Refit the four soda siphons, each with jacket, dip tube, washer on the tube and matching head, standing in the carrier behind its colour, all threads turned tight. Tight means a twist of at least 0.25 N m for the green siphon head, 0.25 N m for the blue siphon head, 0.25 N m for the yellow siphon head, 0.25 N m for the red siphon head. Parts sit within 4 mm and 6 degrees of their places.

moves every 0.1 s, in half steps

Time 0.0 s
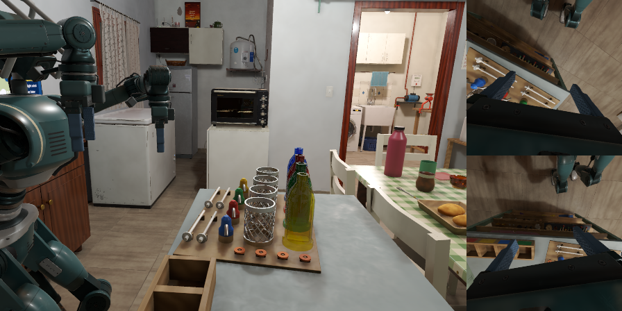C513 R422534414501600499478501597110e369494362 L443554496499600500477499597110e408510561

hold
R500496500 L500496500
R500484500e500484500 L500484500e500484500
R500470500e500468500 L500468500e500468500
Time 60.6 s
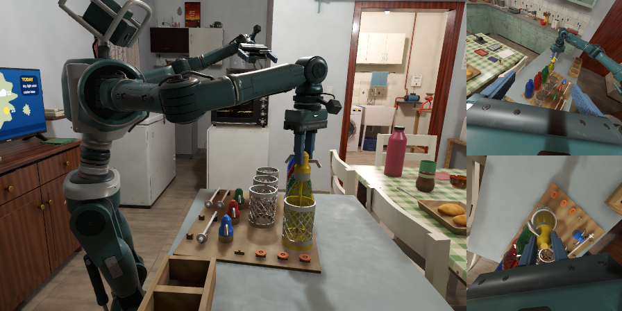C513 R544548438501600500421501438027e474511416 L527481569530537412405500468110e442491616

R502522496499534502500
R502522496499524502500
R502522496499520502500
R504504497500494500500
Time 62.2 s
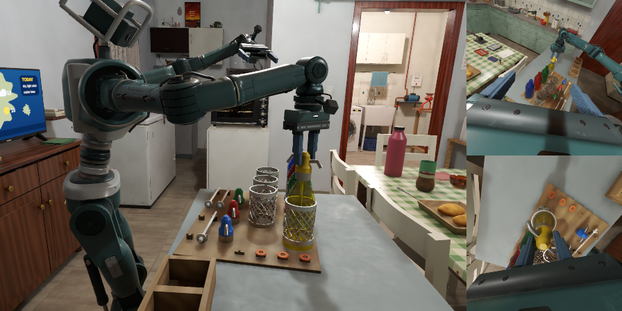C513 R544548437501600498417500444035e474511416 L527481569530538412405500468110e442491616

R502500496474468477500
R503498495463456467500
R505496496460450459500
R505494498463446454500
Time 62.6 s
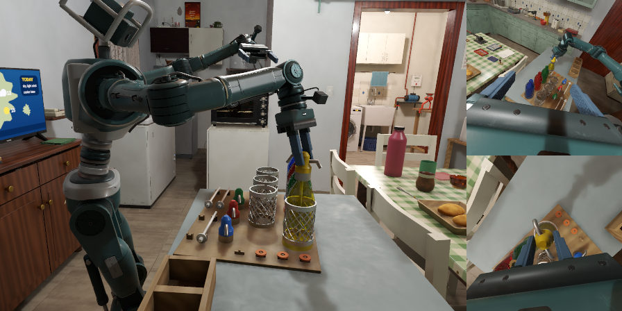C513 R545548436528593478438500422036e467511409 L527481569530537412405500468110e442491616

R506494501470448453500
R504494505478454457500
R502494505485466468500
R502496505493480478480
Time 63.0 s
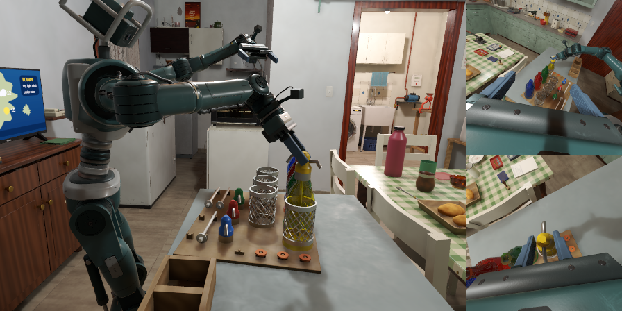C513 R546546437563574478467499405035e454511401 L527481569530537412405500468110e442491616

R503500504498490490500
hold
R500502500500500500500
R500500500
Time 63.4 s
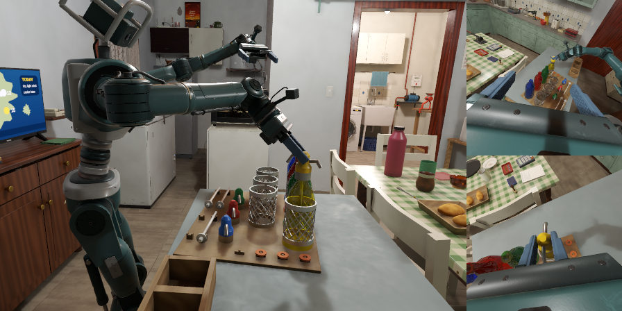C513 R546546437568570480472500404027e452511400 L527481569530537412405500468110e442491616

R500492500
R500478500
R501452498
R499432497
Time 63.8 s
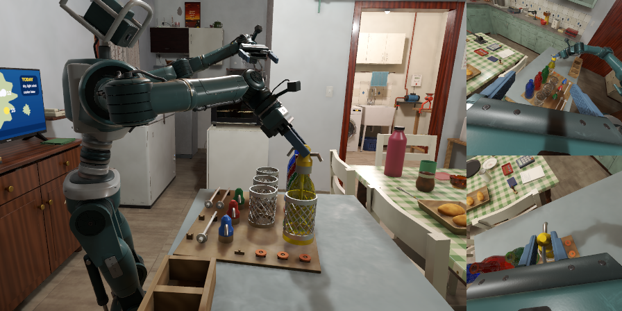C513 R546540437567571480471500404027e452510400 L528481569530538412405500468110e442491616

R490432485499504497500
R481442472499506497500
R468460454500510500500
R457476439501512498500
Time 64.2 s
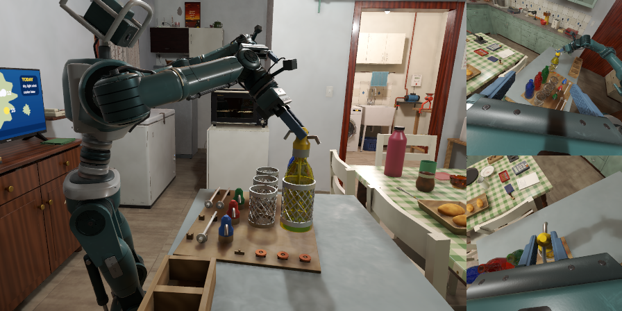C513 R542530431566571477467500406026e448509399 L528481569530538412405500468110e442491616

R449488426498514499500
R444494417498516499500e430500479
R442498416500516500500
R443498418501516498500
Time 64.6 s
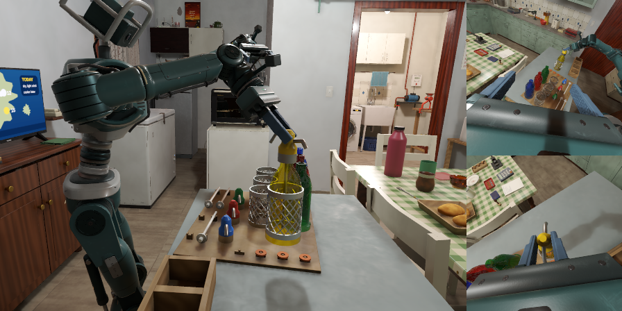C513 R529529410563571468455500411026e433509394 L528481569530538412405500468110e442491616

R442496416500518500500
R444496417498518499500
R443496418498516499500
R442496418500516500500e436506502
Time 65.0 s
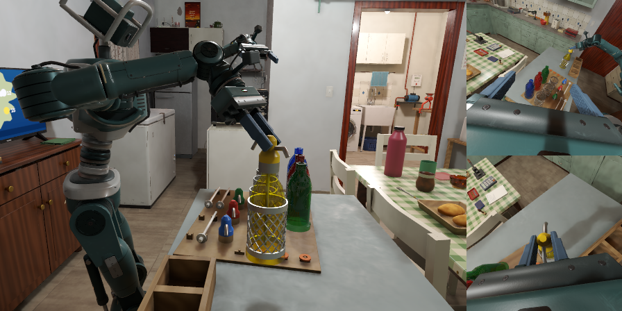C513 R517529392558571460444500417026e417508393 L528481569530538412405500468110e442491616

R442496418500518500500e444512504
R442496416498518499500
R442496416498516499500
R442496418500516500500
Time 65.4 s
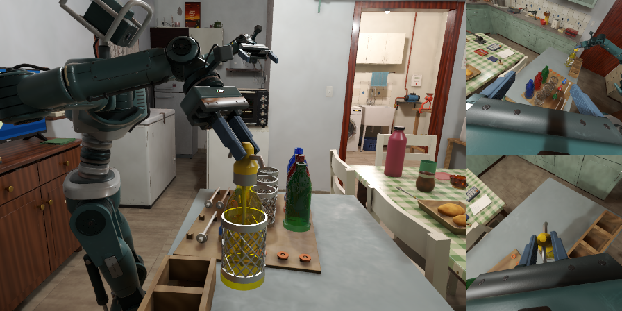C513 R504529373553571453434500425026e404510394 L528481569530538412405500468110e442491616

R442496418500516500500
R443496418500516500500
R442496418500518500500e471508508
R443496418498518499500
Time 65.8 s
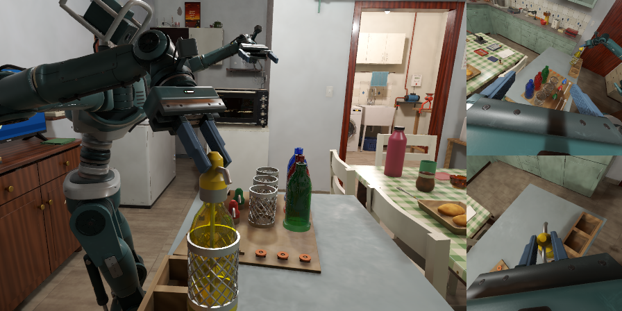C513 R492529354546571447425500434026e396510396 L528481569530538412405500468110e442491616

R443496418498516499500
R442496420500516500500
R445496424500516500500
R451494434498514499500e495504502
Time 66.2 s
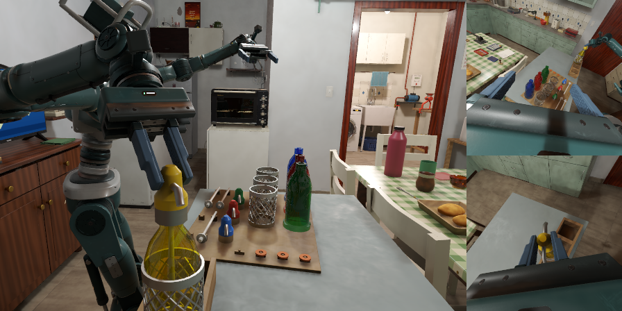C513 R480529336540571442418500443026e393510397 L527481569530538412405500468110e442491616

R466494453498510499500
R479496471498506499500
R489496490
R496496500
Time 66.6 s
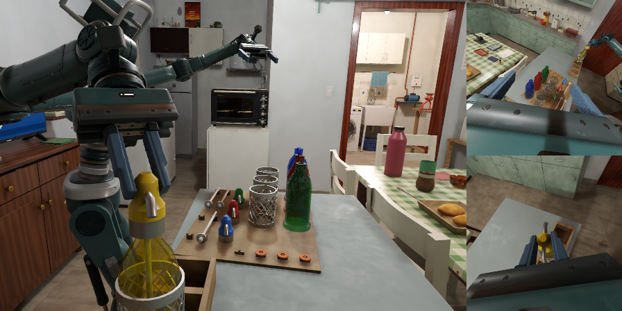C513 R476529330537571440415500447026e392511397 L528481569530538412405500468110e442491616

hold
hold
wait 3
R499494502
hold
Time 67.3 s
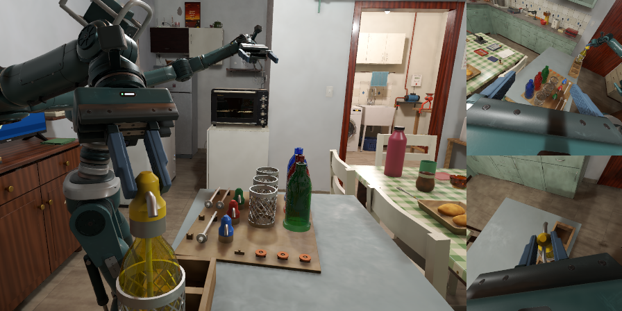C513 R476529330538571440415500447026e392511397 L528481569530538412405500468110e442491616

hold
hold
R495498504
R493502505
R491510504
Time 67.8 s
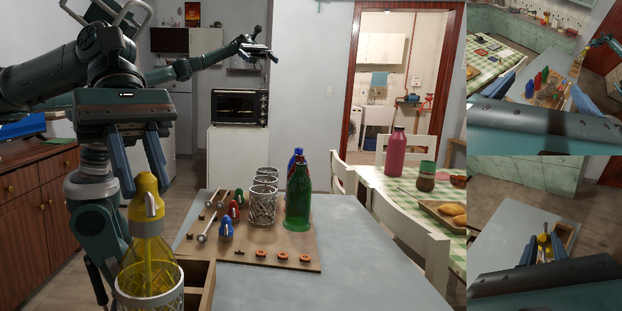C513 R476530331538571440415500447026e391511398 L528481569530538412405500468110e442491616

R491518504
R494524503
R499528502
R501536503
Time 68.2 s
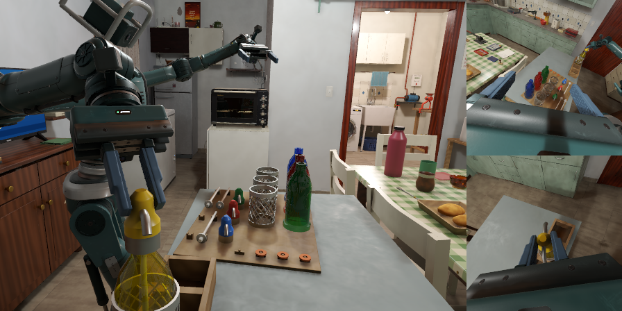C513 R474535331538571440415500447026e389513398 L527481569530538412405500468110e442491616

R499540502
R497538501e496518503
R498530504e499520502
R499518502e496510503
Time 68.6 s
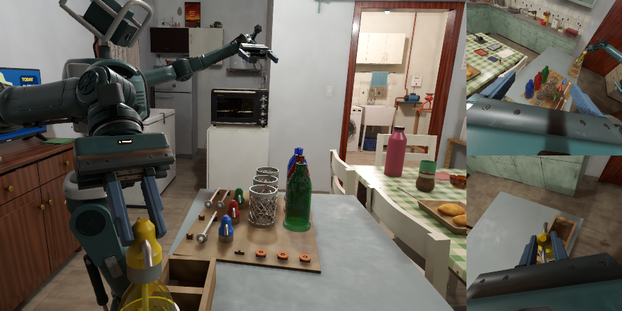C513 R475544331537571440415499447026e389516399 L527481569530538412405500468110e442491616

R499508502
R499502502
hold
hold
R500498500500500500500
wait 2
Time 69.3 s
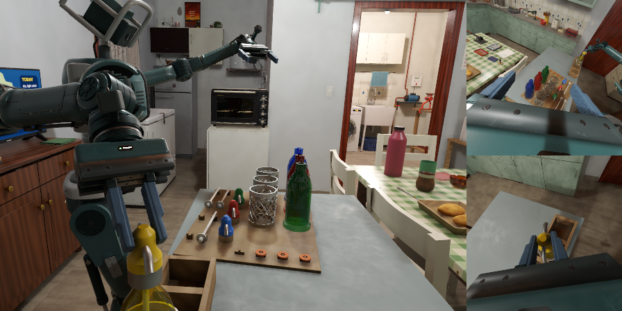C513 R475546331538570440415500447026e388517399 L527481569530538412405500468110e442491616

hold
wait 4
R499496502500500500515
R500500500
hold
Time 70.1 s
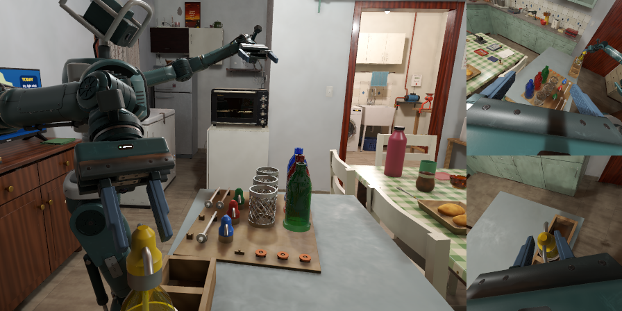C513 R475545331538570440415500447041e389516399 L527481569530537412405500468110e442491616

R500502500
hold
R494494508
R488486519502500501540
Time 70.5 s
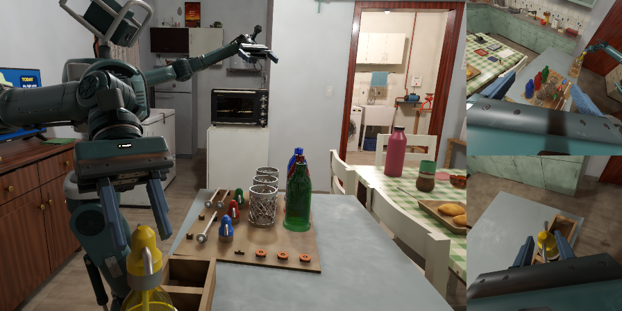C513 R474545332538570440415500447042e388516399 L527481569530538412405500468110e442491616

R488484544505500503540
R494488576509498505540
R502498600511496508537e482494509
R508510615513494509500
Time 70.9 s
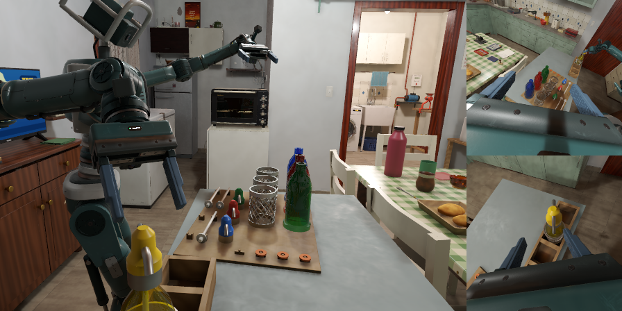C513 R473543350536576445417500445078e383514401 L527482569530537412405500468110e442491616

R514518620517494511500
R517518622517494511500
R525520621517494511500e524494488
R533524619517494511500e540498480
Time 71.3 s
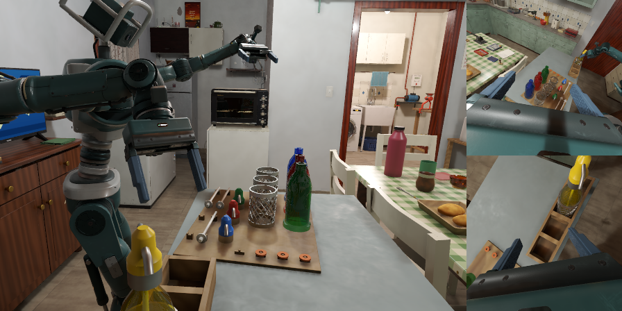C513 R477547376531584456419500441093e385512400 L527481569530537412405500468110e442491616

R542526614519494512500e557494473
R546528610518494514500e577494470
R553528607516494513500e590494470
R555528606515494510500e598496477
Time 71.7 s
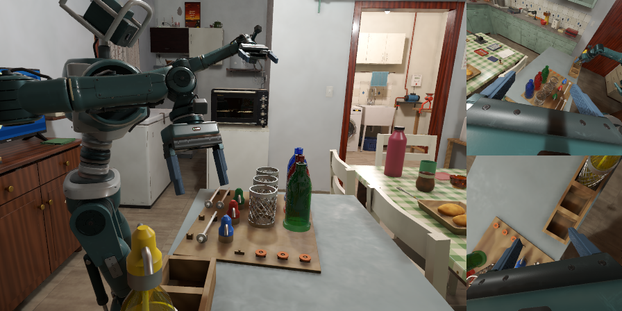C513 R488553400525591468422500438093e401511395 L527482569530538412405500468110e442491616

R557528607517494511500e607498481
R556528604516494513500e614498490
R558528605514494512500
R558526605514494512500
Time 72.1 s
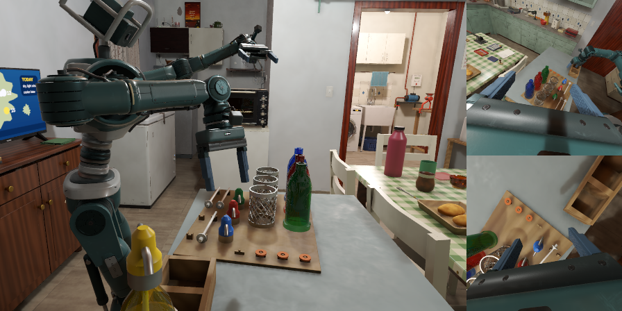C513 R500559424517596479424499434093e426510393 L527481569530538412405500468110e442491616

R556528604516494513500
R556528604516494513500
R556526604514494512500
R555526606514494512500
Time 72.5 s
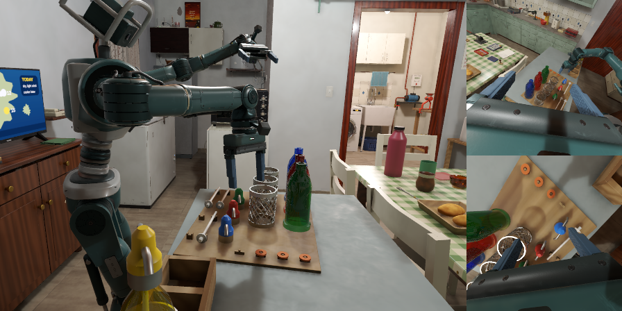C513 R512565447508599490427499431093e451510400 L527481569530538412405500468110e442491616

R555524601515494510500
R553524593513494509500
R539518572510496507500
R524512549506498505500e541498530
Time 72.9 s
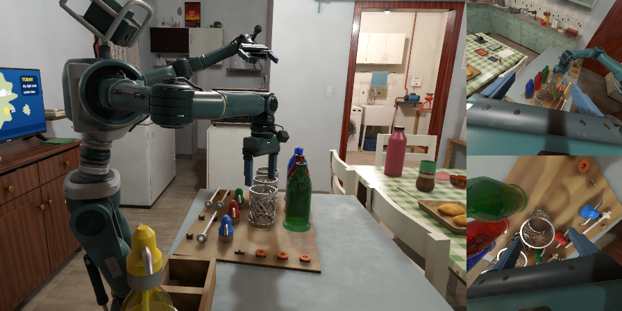C513 R522570466500600499430499429093e469513411 L528482569530538412405500468110e442491616

R514504525
hold
R500500500
hold
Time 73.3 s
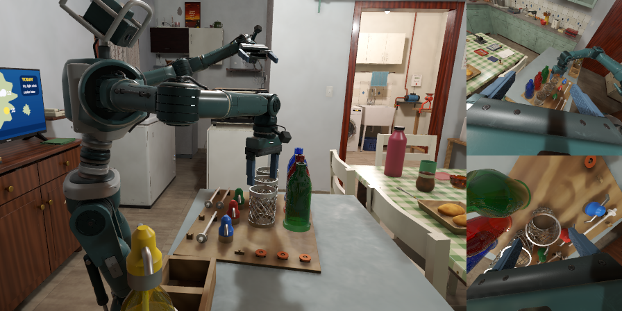C513 R523570468500600500430500429093e472512414 L527481569530537412405500468110e442491616

hold
hold
R500500500502500501500
R501502498
R503512499
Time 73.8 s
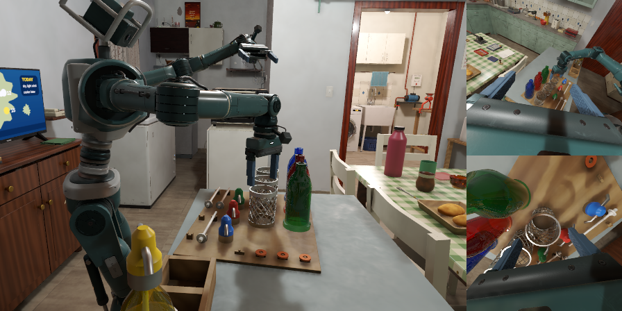C513 R523571468500600500430500429093e472512413 L527481569530537412405500468110e442491616

R503524499
R504532500
R503534499
R502524501
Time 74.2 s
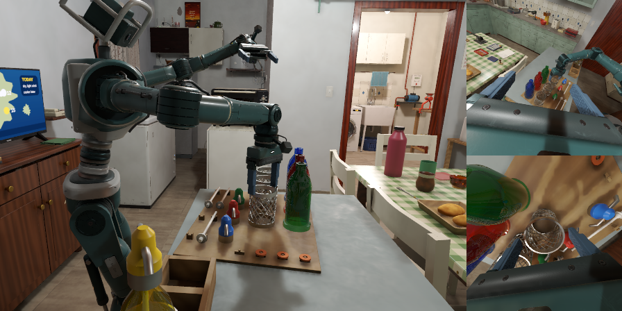C513 R523578468499600500430500429093e472514414 L527481569530538412405500468110e442491616

R500514500500500500478
R500506500
hold
hold
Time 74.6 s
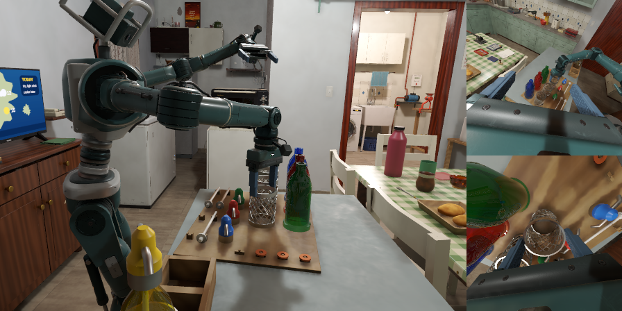C513 R524579468500600500430500429077e472514414 L527481569530537412405500468110e442491616

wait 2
R500496500500500500492
R500486500
R500468500
R503444499
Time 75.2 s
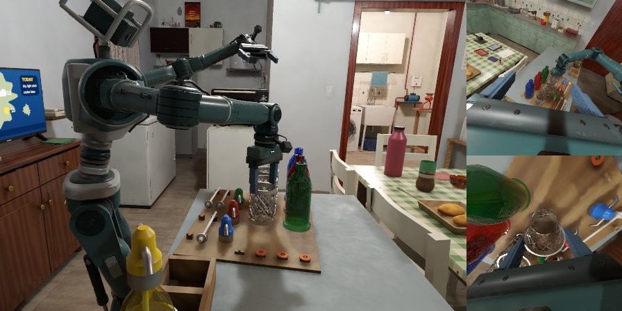C513 R524575468500600500430500428077e472513414 L527481569530537412405500468110e442491616

R504420500
R509402500
R513392498
R515386497
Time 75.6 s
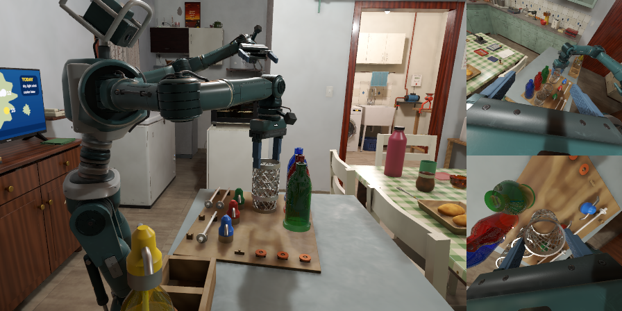C513 R525558468500600501430500429077e473509415 L527481569530537412405500468110e442491616

R516384499498500499500e518462521
R519388499
R532404494
R562440489
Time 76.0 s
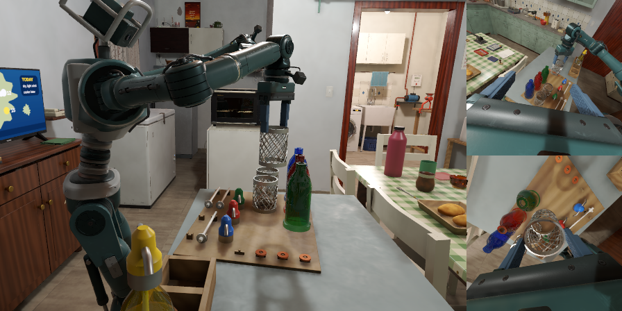C513 R530531467500600500430500429077e477501420 L527481569530537412405500468110e442491616

R588476487
R591496486
R572504488
R538506493
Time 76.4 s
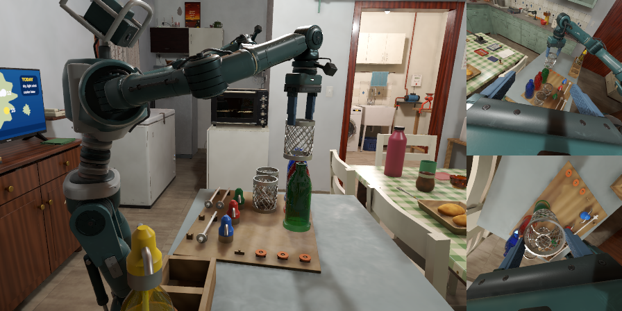C513 R547528464499600501430499429077e485498432 L528482569530538412405500468110e442491616

hold
hold
hold
hold
hold
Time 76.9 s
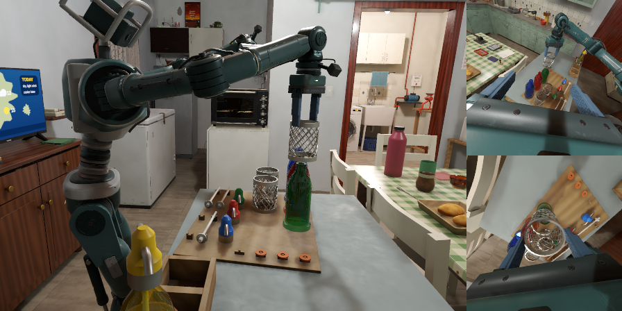C513 R549528464500600500430500429077e486498433 L527481569530537412405500468110e442491616

hold
R501502498
hold
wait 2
R500518500
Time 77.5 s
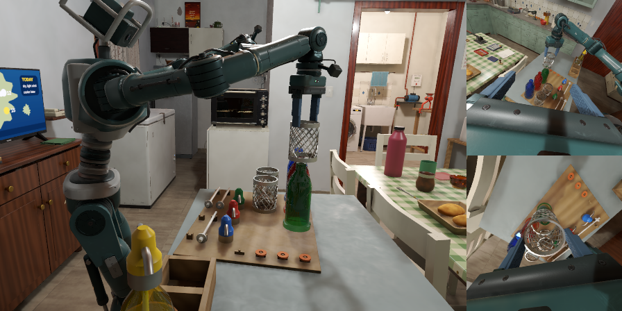C513 R549529464500600500430500429077e486498433 L527481569530537412405500468110e442491616

R500542500
R501566498
R502578501
R500580500
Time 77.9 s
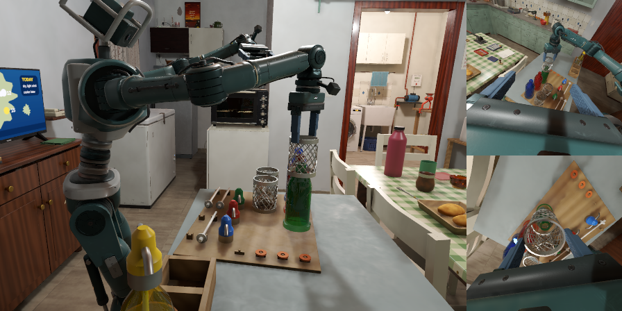C513 R549542464500600500430500429077e485504430 L527481569530538412405500468110e442491616

R500574500
R500574500
R500590500
R501588498
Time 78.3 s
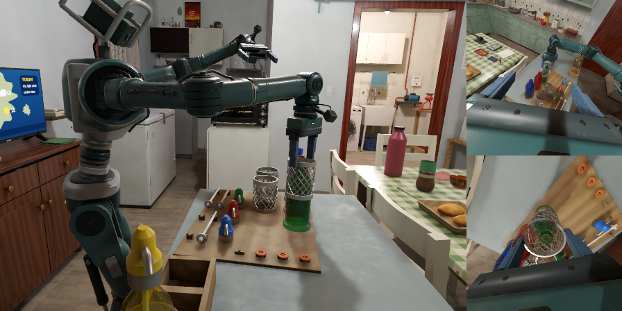C513 R549559464500600500430500429077e484510428 L527482569530537412405500468110e442491616

R500576500
R497564501
R499552502e503512504
R500534500e501502503
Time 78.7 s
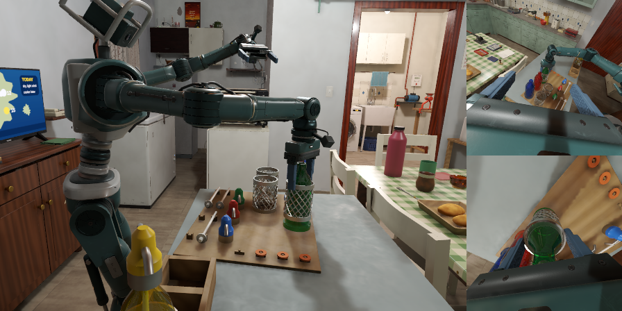C513 R549573464500600500430500429077e483515428 L527481569530538412405500468110e442491616

R500518500
R500506500
hold
hold
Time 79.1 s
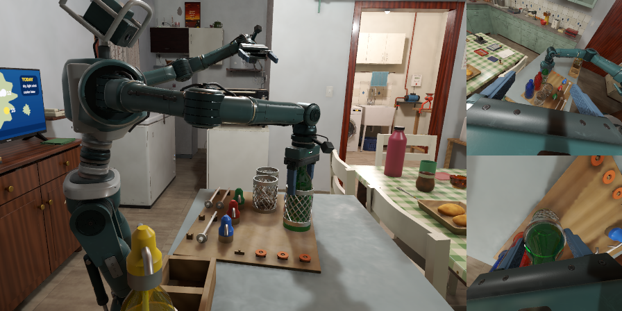C513 R549576464500600500430500429077e484515428 L527481569530537412405500468110e442491616

R500500500500500500517
hold
hold
hold
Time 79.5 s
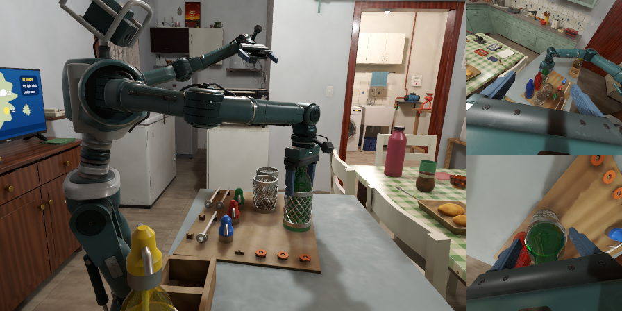C513 R549576464500600500430500429094e484515428 L527481569530537412405500468110e442491616

hold
hold
R499488502
R497468505
R489444517503508504500
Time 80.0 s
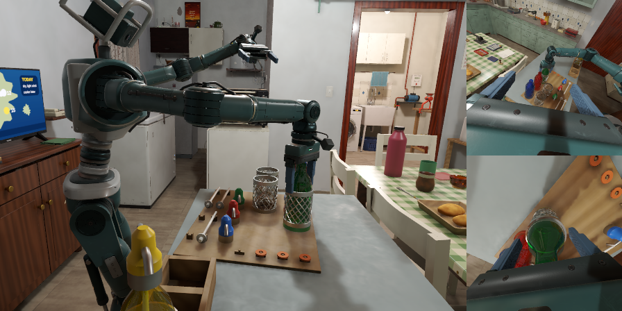C513 R549572464500600500430500429094e484514428 L527481569530538412405500468110e442491616

R473426538507518508500
R453428539511526510500
R432446518513530509500
R412468488515532510460
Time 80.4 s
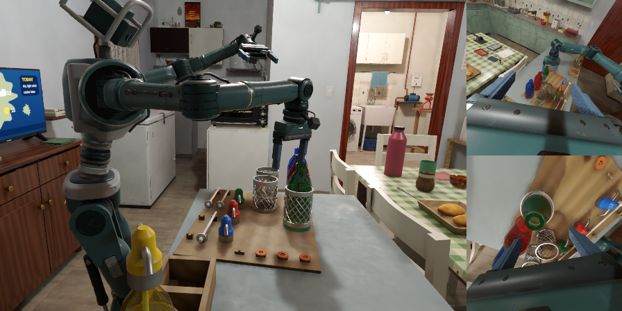C513 R539558471495600508418500442094e481510423 L528482569530537412405500468110e442491616

R398488462515530510460
R392500448515530510460
R391506445516532508460
R395516445519532507460
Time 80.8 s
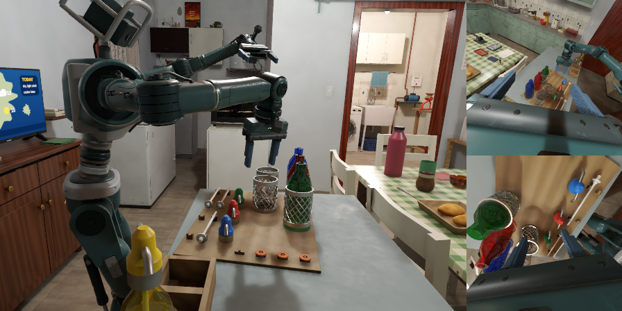C513 R517557461492598521407501463061e461511405 L527481569530537412405500468110e442491616

R403528445519532507461
R414544444517532507500
R424558442516530504500e382490467
R433568442517530502500e389492480
